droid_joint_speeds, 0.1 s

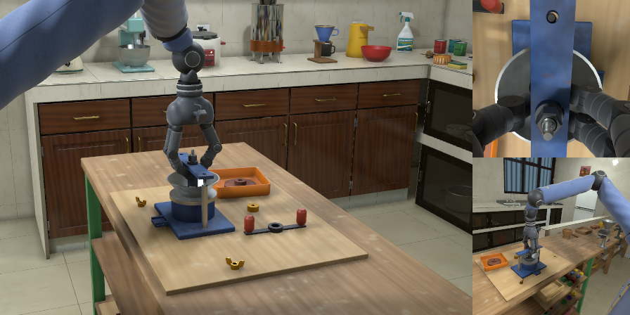R joints 129 20 -119 107 -69 30 -2, 710 -45 144, 0 -5 -100, -100 8 -1, 16, tips 0 -25 176, 15 14 177, -15 14 177. Torso joints 549. Base. Camera 207 -1338 616, 41 86 -30, 90 -43 2

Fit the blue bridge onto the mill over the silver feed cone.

[-0.04, 0.00, -0.01, 0.00, 0.01, -0.04, 0.01, 0.91, 0.000, -0.025, 0.006, 0.000, 0.019, 0.005, 0.000, 0.022, 0.008, 0.000, 0.000, 0.000, 0.00]
